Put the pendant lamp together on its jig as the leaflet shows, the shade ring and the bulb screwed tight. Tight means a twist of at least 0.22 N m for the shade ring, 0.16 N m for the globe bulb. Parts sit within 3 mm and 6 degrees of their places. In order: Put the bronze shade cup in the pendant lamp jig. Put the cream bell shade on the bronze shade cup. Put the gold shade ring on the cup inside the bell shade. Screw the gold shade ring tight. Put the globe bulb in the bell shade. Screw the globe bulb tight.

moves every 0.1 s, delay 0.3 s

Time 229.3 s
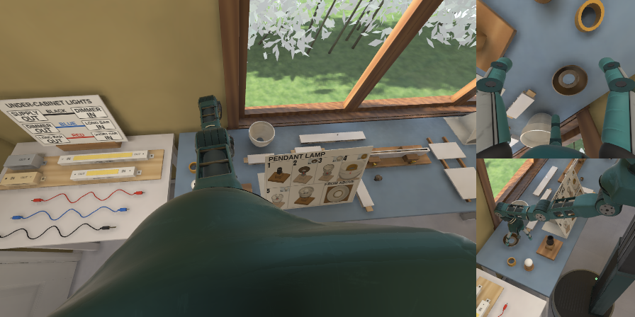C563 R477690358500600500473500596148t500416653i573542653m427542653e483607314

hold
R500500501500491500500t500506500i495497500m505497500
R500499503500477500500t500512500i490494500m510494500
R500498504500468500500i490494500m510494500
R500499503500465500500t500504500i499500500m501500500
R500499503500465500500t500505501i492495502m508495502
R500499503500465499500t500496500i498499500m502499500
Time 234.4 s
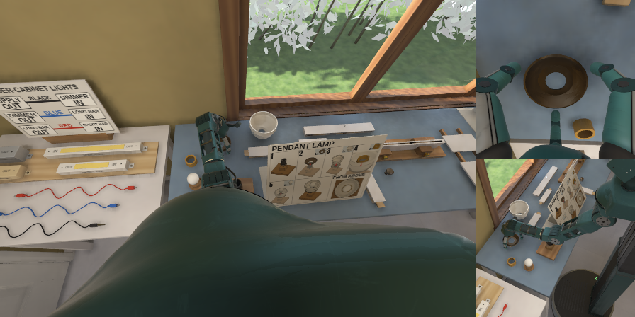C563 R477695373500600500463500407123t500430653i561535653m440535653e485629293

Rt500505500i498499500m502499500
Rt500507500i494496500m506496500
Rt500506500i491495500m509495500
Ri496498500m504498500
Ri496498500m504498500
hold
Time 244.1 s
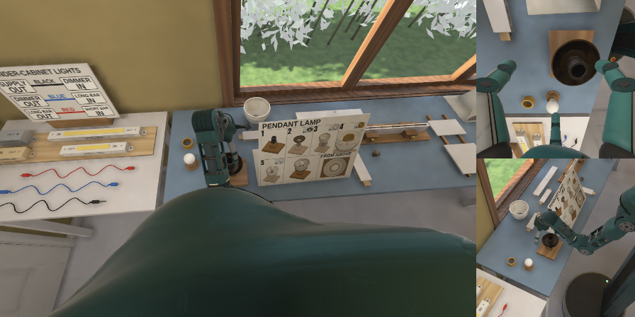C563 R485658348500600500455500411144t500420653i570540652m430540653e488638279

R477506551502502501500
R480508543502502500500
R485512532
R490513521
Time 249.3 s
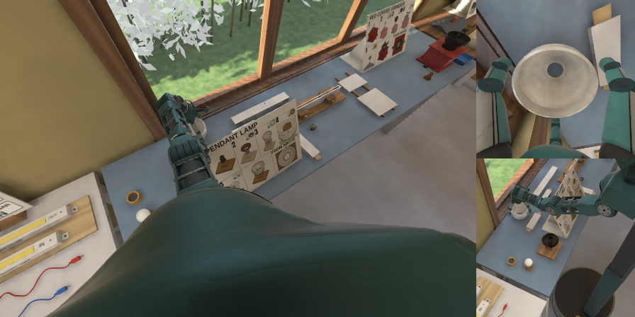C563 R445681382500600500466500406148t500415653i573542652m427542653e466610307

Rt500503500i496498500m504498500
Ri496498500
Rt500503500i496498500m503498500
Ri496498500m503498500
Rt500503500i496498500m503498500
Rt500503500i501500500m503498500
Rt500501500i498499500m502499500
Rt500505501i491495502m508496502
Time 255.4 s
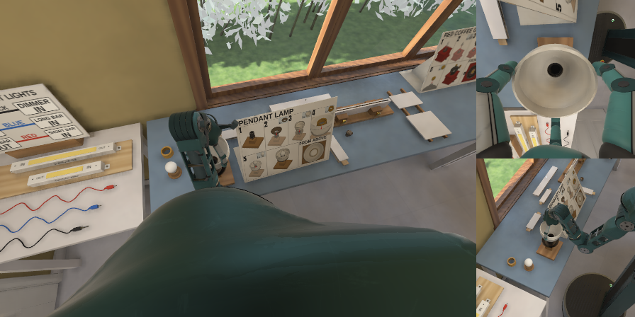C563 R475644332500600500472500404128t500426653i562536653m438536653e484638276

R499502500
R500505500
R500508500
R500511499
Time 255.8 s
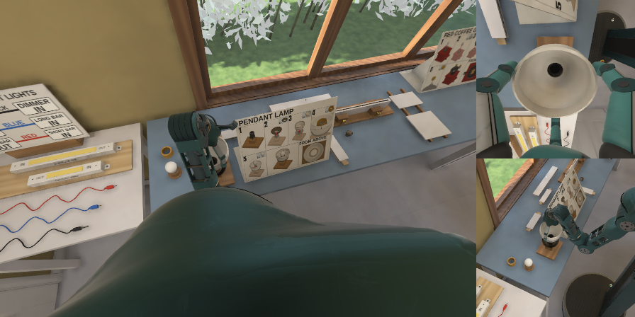C563 R474645332500600500472500404128t500426653i562536653m438536653e484638276

R500513499
R500515500
R500515500
R500514500
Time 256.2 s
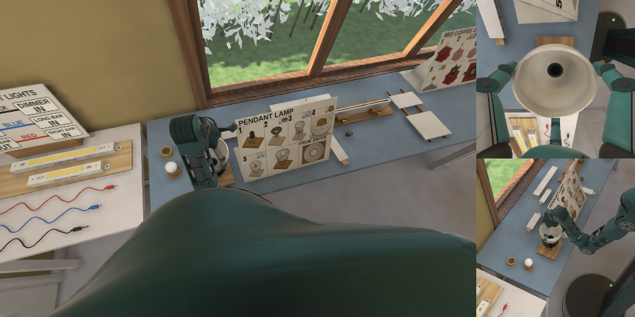C563 R474649332500600500472500404128t500426653i562536653m438536653e485639273

R500513499
R501510499
R500506500
R500502500
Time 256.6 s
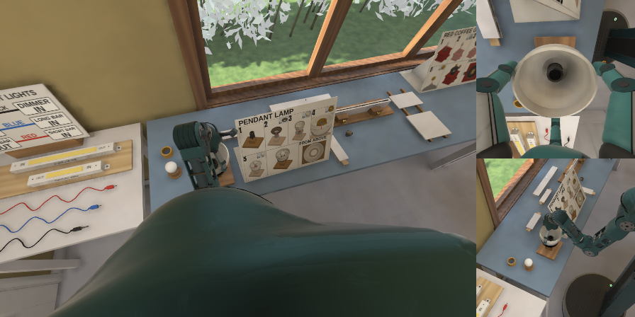C563 R474655332500600500472500404128t500426653i562536653m438536653e487641269

R500500500
hold
hold
R500500500t500505501i492495502m508496502
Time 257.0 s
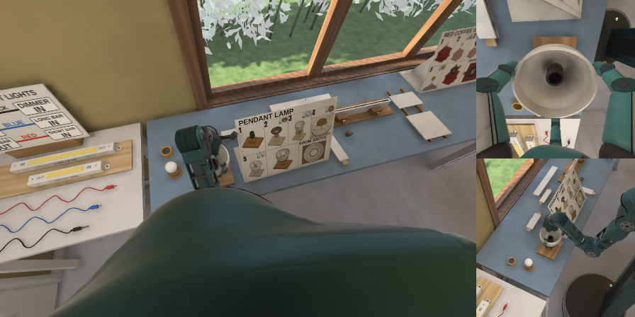C563 R474659332500600500472500404128t500426653i562536653m438536653e487642267

Rt500499500i500500501m500500501
Ri501500500m499500500
Rt500498500i501501500m499501500
Rt500498500i502501500m499501500
Rt500497500i502501500m498501500
Rt500497500i503502500m497502500
Ri503502500
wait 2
R500497500m499500500
R500490500
R500483500
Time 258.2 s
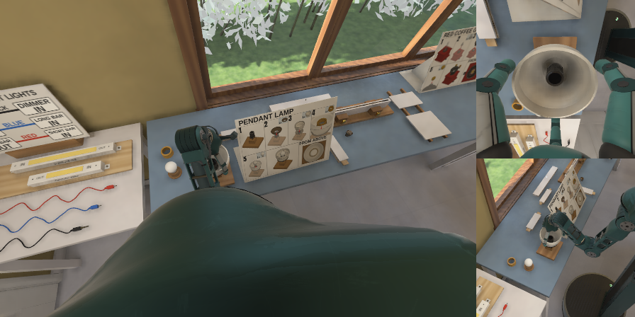C563 R474659332500600500472500404141t500421653i568539653m432539653e487642267

R500479500
R500483500
R500491500
hold
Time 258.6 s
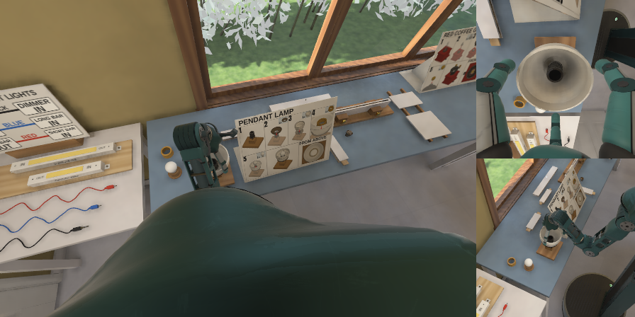C563 R474654332500600500472500404141t500421653i568539653m432540653e487641269

hold
hold
R491493504499496500500
R479486509498492500500
R464485515497488500500
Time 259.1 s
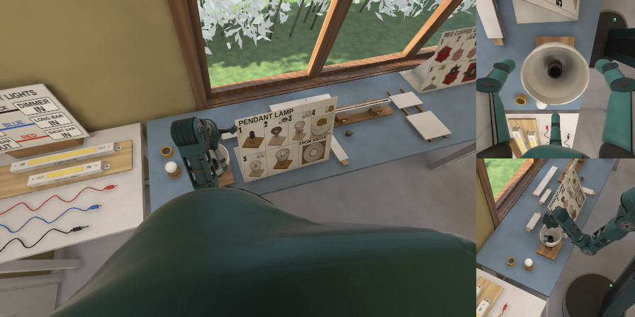C563 R474650332500600500472500404141t500421653i568539653m432540653e485640272

R453489519497485500500
R445495521497483500500
R442502522496482501500
R442511523496483501500
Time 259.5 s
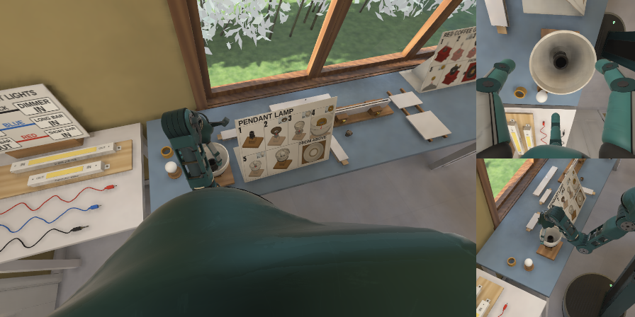C563 R466646336500600497483497402141t500421653i568539653m432540653e480637279

R445519522497485501500
R448528521497486500500
R454537518497488500500
R462545515497490501500
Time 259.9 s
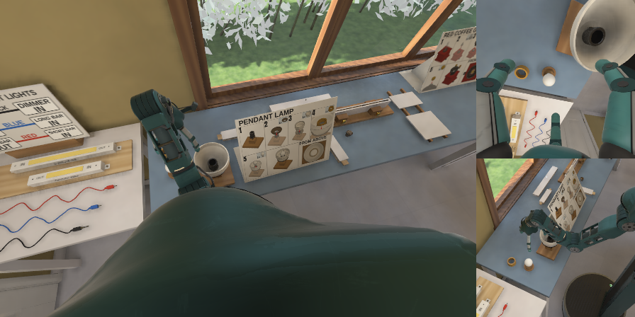C563 R442647345502600491508491401141t500421653i568539653m432540653e469628288

R472550511498491501500
R483548507498493500500
R491543504499495500500
R496535503500498501500
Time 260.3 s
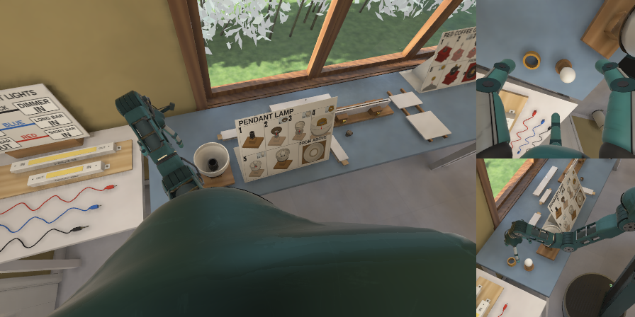C563 R423661353505599486526485405141t500421653i568539653m432540653e461621293

R498528502500499501500
R500516501
hold
hold
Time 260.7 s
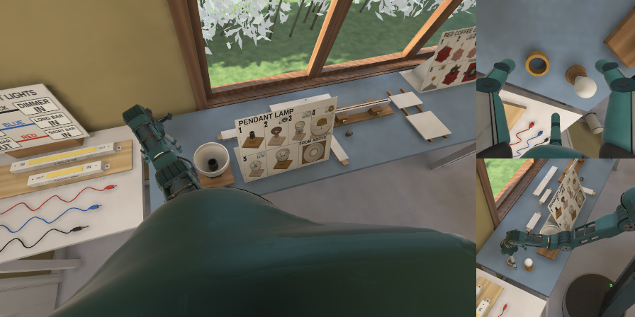C563 R417679355507598483533482407141t500421653i568539653m432540653e458618295

hold
Rt500504500i491495502m508495502
Ri485491504m515491504
Ri485491503m515491503
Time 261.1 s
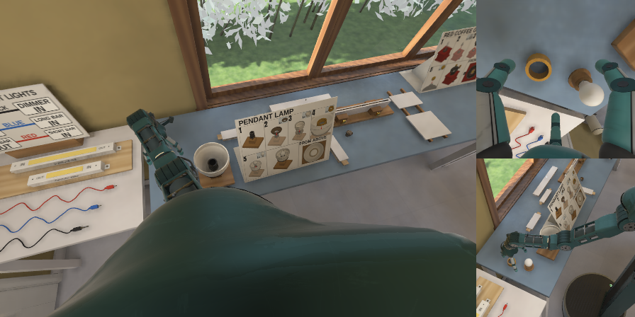C563 R417683355507598483534482408141t500421653i568539653m432540653e458617295

Rt500504500i485491502m515491502
Rt500504500i485491501m515491501
Rt500505500i487492501m513492501
Rt500505500i488493501m512493501
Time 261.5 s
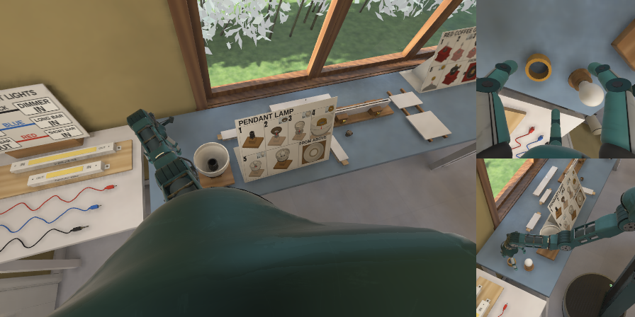C563 R417683355506598483533482408121t500424653i556532656m443533656e458618295

Rt500507499i489494500m511494500
Rt500506499i489494500m511494500
Ri489494500m511494500
Rt500502500i490494500m510494500
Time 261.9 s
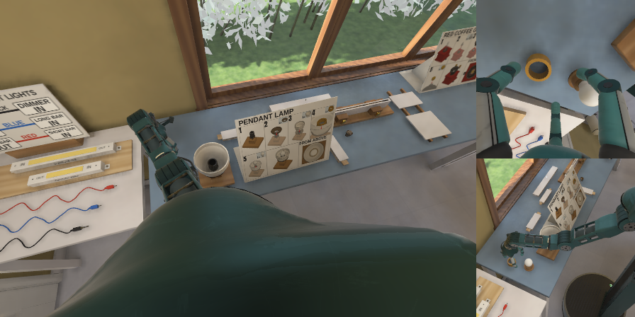C563 R417683355506598483533482408093t500430653i540523657m459524657e458618295

Ri490494499m510494499
R500502500t500500501i494497499m506497499
R498513501t500499500i494497499m506497499
R497524501i494497499m505497499
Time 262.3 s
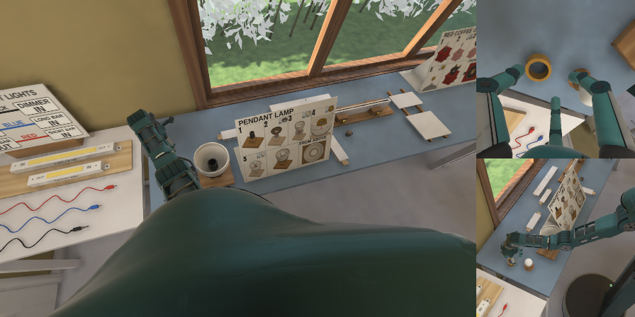C563 R417683355506598483533482408070t500436652i528516657m471517657e458618295

R498527501m505497499
R499523501i495497499m505497499
R500512501i494497498m505497499
R500504500i494497498m505497499
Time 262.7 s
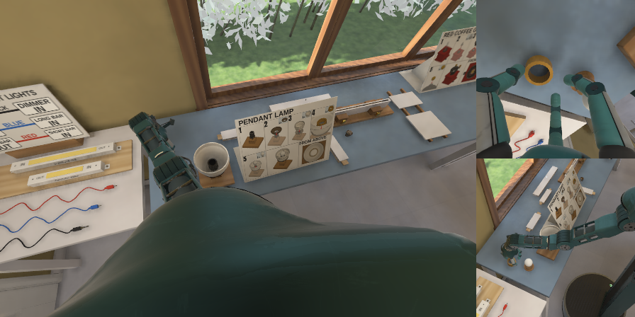C563 R416689355507598483533482408058t500436653i520512656m479512656e457616297

Ri495497498m505497499
Ri495497499m505497499
Rt500512501i495497499m505497499
Rm505497498
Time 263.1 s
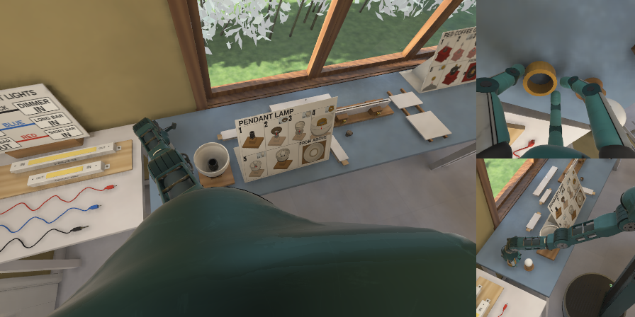C563 R416695355507598483533482408049t500436652i514508654m485509655e455612299

Rt500512500
Rt500513499i496498498m505497497
Ri494496497m507496497
Ri493496496m507496496
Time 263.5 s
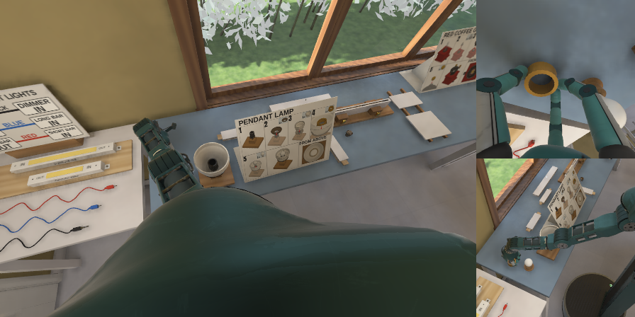C563 R416695355506598483533482408038t500442653i510506654m490506654e455612299

hold
hold
Rt500512500
hold
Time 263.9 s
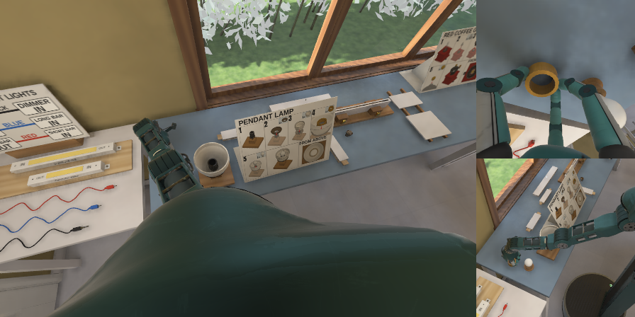C563 R416695355506598483533482408036t500443653i509505654m490506654e455612299

hold
R500498500
R500492500e499491501
R500485500e499481502
R500477500e500478501
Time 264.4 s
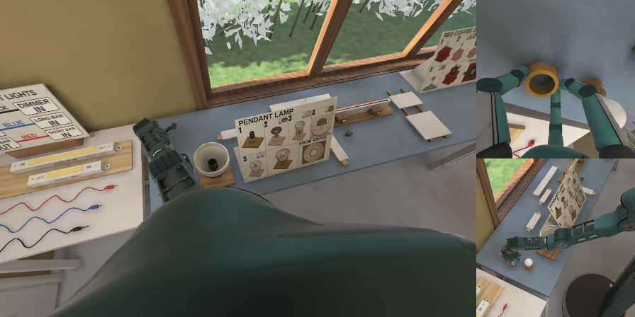C563 R416695355506598483533482408036t500443653i509505653m490506653e455612299

R501473499e502482498
R500472499e502481498
R500475500e501478500
R500477500e500477500
